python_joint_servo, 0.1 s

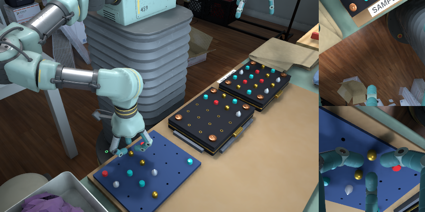R joints 66 72 -84 118 -133 94 109, 380 -372 63, 0 0 -100, -1 100 0, 25, tips 0 -21 133, 18 10 133, -18 10 132. L joints 105 65 -80 130 -116 130 -68, 343 295 305, 0 0 -100, 0 -100 0, 142, tips 0 82 147, 71 -41 147, -71 -41 147. Torso joints 332. Base. Camera 796 -679 661, -53 55 -64, 72 70 1
right.servo_j([1.158, 1.248, -1.469, 2.064, -2.318, 1.646, 1.899])
right.gripper.move(0.025)
right.move_thumb(0.000, -0.021, 0.133)
right.move_index(0.018, 0.010, 0.133)
right.move_middle(-0.018, 0.010, 0.132)
left.servo_j([1.830, 1.130, -1.397, 2.276, -2.033, 2.264, -1.191])
left.gripper.move(0.142)
left.move_thumb(0.000, 0.082, 0.147)
left.move_index(0.071, -0.041, 0.147)
left.move_middle(-0.071, -0.041, 0.147)
torso.move(0.332)
base.move(0.000, 0.000, 0.000)

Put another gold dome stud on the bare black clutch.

right.servo_j([1.118, 1.236, -1.476, 2.042, -2.332, 1.600, 1.916])
right.move_middle(-0.017, 0.009, 0.132)
